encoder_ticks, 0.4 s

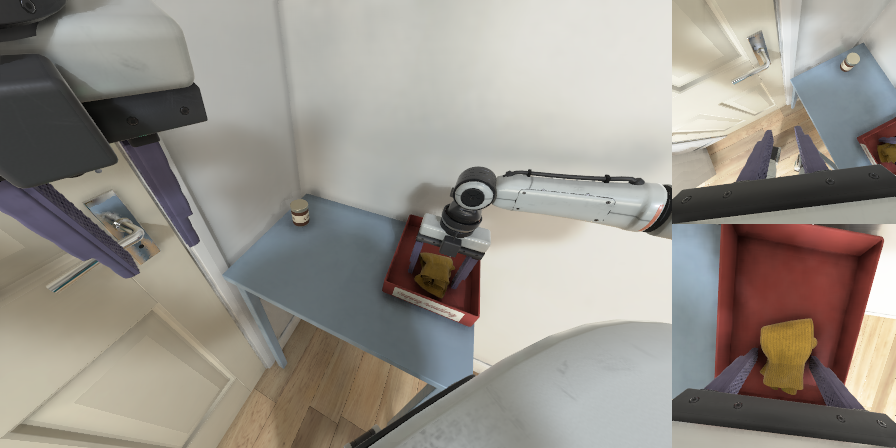R joints 71 86 -83 119 83 -80 85, 347 -401 23, 0 0 -100, -78 -63 0, 95. L joints 133 19 -84 108 118 -102 110, 341 54 350, 29 10 -95, 34 -94 0, 40. Torso joints 304. Base. Head -25 42. Camera 146 -35 500, 67 -31 -67, -42 -91 0
2856,3023,1101,3404,2987,1136,3016,95,3565,2270,1091,3276,3395,893,3302,40,304,0,0,2048,1763,2525

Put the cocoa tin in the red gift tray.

2915,3052,1176,3449,3036,1050,2942,95,3565,2270,1091,3276,3394,893,3302,40,304,0,0,2048,1763,2525
